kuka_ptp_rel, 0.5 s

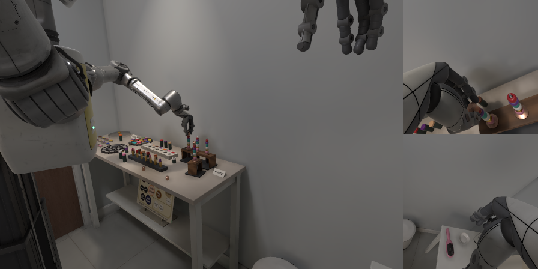R joints 25 125 -6 120 111 -59 34, 499 -453 1338, 0 0 -100, 100 0 0, 104, tips 9 -10 133, 25 112 135, 7 113 135, -11 113 131. L joints 66 84 -94 123 36 -67 112, 587 426 972, 0 -2 -100, -80 -60 1, 14, tips 16 -36 134, 26 -66 135, 6 -67 135, -11 -45 62. Torso joints 786. Base. Camera 169 -697 1298, 39 88 -27, 91 -42 -2

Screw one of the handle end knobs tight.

R: PTP_REL {A1 0.27, A2 0.10, A3 0.00, A4 -0.09, A5 0.25, A6 -0.21, A7 -0.12}
L: PTP_REL {A1 3.66, A2 -13.71, A3 7.18, A4 -11.88, A5 30.01, A6 -31.36, A7 41.37}
L: GRIP(14.6)
L: SET_thumb({thumb_x -0.5, thumb_y -1.2, thumb_z 0.1})
L: SET_index({index_x 0.0, index_y 2.0, index_z 0.0})
L: SET_middle({middle_x 1.0, middle_y 3.3, middle_z 0.0})
L: SET_ring({ring_x 0.0, ring_y 1.3, ring_z 10.5})
SET_torso({t1 -1.6})
